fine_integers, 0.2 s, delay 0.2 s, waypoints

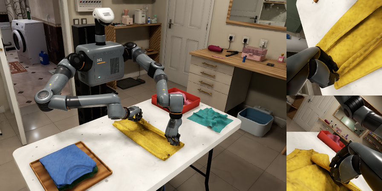R 452 -41 59, -4 43 -90, -8 90 43, 0, tips 17 43 120, 24 57 123, 6 56 122, -14 42 56. L 714 4 35, 18 42 -89, -17 90 39, 0, tips 17 -40 122, 24 -56 124, 6 -54 124, -14 -43 56. Base. Camera 1250 -775 735, -64 63 -43, 69 73 4
45153,-4142,5853,1334,-30432,-6827,0,1720,4341,12013,2446,5732,12327,560,5561,12197,-1352,4245,5638,71371,371,3520,-1873,28576,6141,0,1720,-4041,12207,2430,-5586,12403,560,-5412,12359,-1360,-4326,5612,0,0,0

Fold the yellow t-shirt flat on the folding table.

45148,-5009,4952,1441,-30237,-7277,0,1817,5226,11721,2346,5033,12127,560,5256,12095,-1331,4173,5706,71390,-33,3170,-1863,28385,6627,19,1801,-4436,12074,2432,-5308,12304,560,-5316,12313,-1341,-4332,5608,9,-1,0
